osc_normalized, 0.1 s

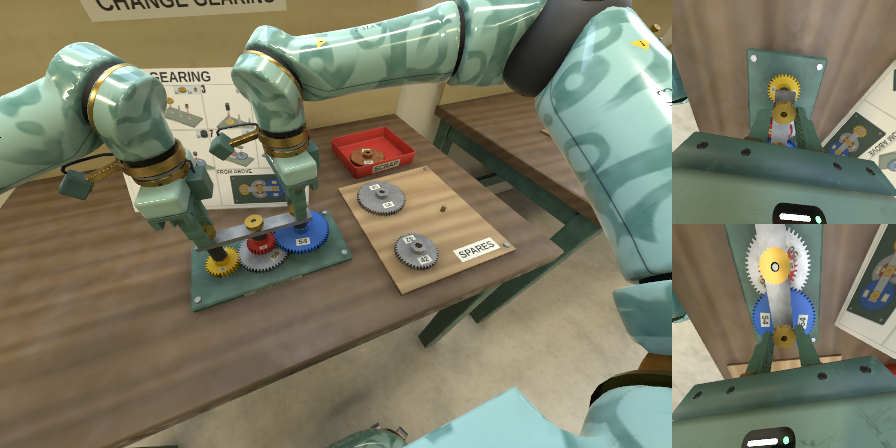R 531 -68 109, 0 0 -100, 99 13 0, 31. L 529 91 107, 0 -1 -100, 100 -9 0, 31. Base. Camera 216 -27 414, 62 -23 -75, -35 -94 0

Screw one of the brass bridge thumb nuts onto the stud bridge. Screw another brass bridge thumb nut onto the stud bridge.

[0.000, 0.000, 0.000, 0.003, -0.006, -0.357, 0.54, 0.001, -0.003, -0.002, 0.004, -0.002, -0.357, 0.53, 0.000, 0.000, 0.000]
